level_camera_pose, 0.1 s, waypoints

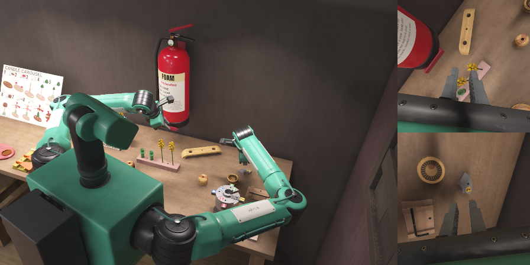R 238 961 1143, 17 91 37, 5 -38 92, 19. L -120 816 1198, 37 82 44, 18 40 -90, 19. Base. Camera 1085, 2 58 82, 100 -3 0
R560740536517591537505462592019 L470704550537582544518540410019 B500500500

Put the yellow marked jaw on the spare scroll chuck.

R561745540513596526504473596019 L470704549538582544518540410019
